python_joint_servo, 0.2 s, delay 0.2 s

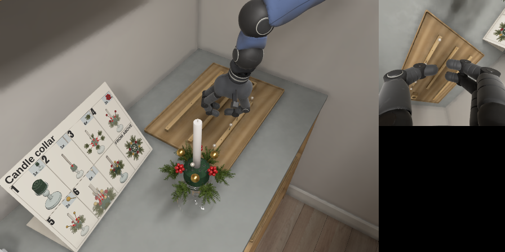R joints 103 58 -132 110 -51 -16 109, 726 -442 178, 25 -5 -97, 85 48 20, 15, tips 0 -20 159, 15 18 160, -15 18 160. Torso joints 920. Base. Camera 400 226 898, 38 -57 -73, -83 -56 0
arm.servo_j([1.794, 1.004, -2.295, 1.914, -0.893, -0.285, 1.901])
arm.gripper.move(0.015)
arm.move_thumb(0.000, -0.020, 0.159)
arm.move_index(0.015, 0.018, 0.160)
arm.move_middle(-0.015, 0.018, 0.160)
torso.move(0.920)
base.move(0.000, 0.000, 0.000)

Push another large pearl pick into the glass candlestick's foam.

arm.servo_j([1.671, 1.050, -2.344, 1.824, -0.723, -0.364, 1.748])
arm.move_thumb(0.000, -0.019, 0.159)
arm.move_index(0.015, 0.018, 0.161)
arm.move_middle(-0.015, 0.019, 0.160)
torso.move(0.921)
